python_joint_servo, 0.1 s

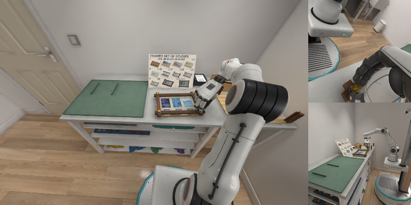R joints 18 29 78 -28 131 166, 540 -94 76, -1 -1 -100, -62 79 0, 26, tips 22 43 176, 33 91 178, 9 90 177, -14 58 90, -30 56 80. Torso joints 340. Base. Camera 22 168 609, 70 10 -71, 15 -99 0
arm.servo_j([0.308, 0.502, 1.368, -0.483, 2.288, 2.899])
arm.gripper.move(0.026)
arm.move_thumb(0.022, 0.043, 0.176)
arm.move_index(0.033, 0.091, 0.178)
arm.move_middle(0.009, 0.090, 0.177)
arm.move_ring(-0.014, 0.058, 0.090)
arm.move_little(-0.030, 0.056, 0.080)
torso.move(0.340)
base.move(0.000, 0.000, 0.000)

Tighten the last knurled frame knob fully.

arm.servo_j([0.263, 0.531, 1.328, -0.645, 2.393, 2.674])
arm.move_index(0.033, 0.090, 0.178)
arm.move_ring(-0.014, 0.058, 0.093)
arm.move_little(-0.030, 0.056, 0.081)
